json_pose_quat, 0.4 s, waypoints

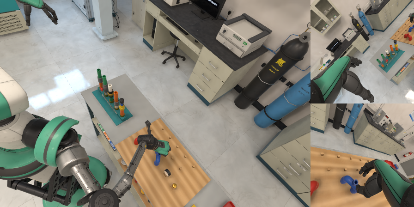R 220 -614 145, 1 0 -100, 35 -94 0, 33, tips 15 23 124, 24 71 126, 6 71 125, -10 40 66, -22 39 59. L 480 133 565, 0 0 -100, -62 78 0, 96, tips 15 12 123, 21 -106 124, 4 -106 125, -13 -107 122, -28 -104 102. Base. Camera -155 -541 1111, 57 4 -82, 27 -95 15
{"right": {"position": [0.220, -0.614, 0.145], "rotation": [0.000, -0.984, -0.177, -0.003], "gripper": 0.033, "thumb": [0.015, 0.023, 0.124], "index": [0.024, 0.071, 0.126], "middle": [0.006, 0.071, 0.125], "ring": [-0.010, 0.040, 0.066], "little": [-0.022, 0.039, 0.059]}, "left": {"position": [0.480, 0.133, 0.565], "rotation": [0.000, -0.329, 0.944, 0.000], "gripper": 0.096, "thumb": [0.015, 0.012, 0.123], "index": [0.021, -0.106, 0.124], "middle": [0.004, -0.106, 0.125], "ring": [-0.013, -0.107, 0.122], "little": [-0.028, -0.104, 0.102]}, "base": [0.000, 0.000, 0.000]}

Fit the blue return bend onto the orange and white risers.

{"right": {"position": [0.213, -0.620, 0.120], "rotation": [-0.001, -0.985, -0.171, -0.002], "gripper": 0.034}}
